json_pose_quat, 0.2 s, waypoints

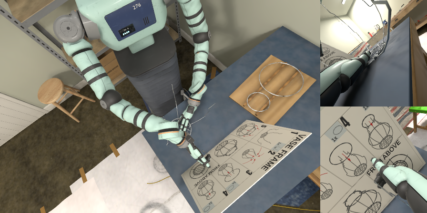R 634 57 971, 25 90 -36, 67 -43 -61, 0, tips 54 80 67, 19 67 88, 4 70 93. L 437 31 777, 24 -34 -91, -68 61 -41, 25, tips 47 -87 62, 23 -121 80, 4 -128 86. Base. Camera 663 -32 1652, -40 -3 -92, 40 89 -20
{"right": {"position": [0.634, 0.057, 0.971], "rotation": [0.477, -0.788, -0.241, -0.305], "gripper": 0.000, "thumb": [0.054, 0.080, 0.067], "index": [0.019, 0.067, 0.088], "middle": [0.004, 0.070, 0.093]}, "left": {"position": [0.437, 0.031, 0.777], "rotation": [0.041, -0.391, 0.895, -0.209], "gripper": 0.025, "thumb": [0.047, -0.087, 0.062], "index": [0.023, -0.121, 0.080], "middle": [0.004, -0.128, 0.086]}, "base": [0.000, 0.000, 0.000]}

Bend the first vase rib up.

{"right": {"position": [0.623, 0.065, 0.978], "rotation": [0.445, -0.810, -0.254, -0.286], "index": [0.019, 0.068, 0.088]}, "left": {"position": [0.437, 0.032, 0.773], "rotation": [0.035, -0.393, 0.897, -0.199], "gripper": 0.010, "index": [0.022, -0.118, 0.085], "middle": [0.002, -0.119, 0.095]}}
